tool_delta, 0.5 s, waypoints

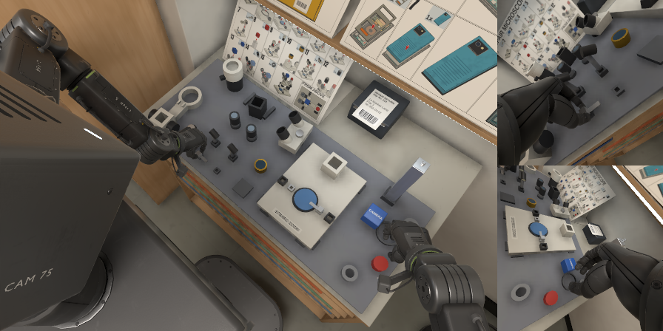R 255 714 142, 0 100 0, 4 0 100, 23, tips 12 22 104, 18 58 105, 3 58 105, -10 58 102, -23 60 92. L -181 847 432, -4 100 3, -68 0 -74, 3, tips 13 -27 105, 13 -48 106, 6 -36 55, -8 -34 50, -18 -33 45. Base. Camera 883, -4 91 42, 100 5 0

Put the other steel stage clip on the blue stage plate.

R500500500500500500499t500500500m500500499r500500500l500500500 L548505470500500499497t501490497i501510497m500499499r500498497l500499498 B500499499
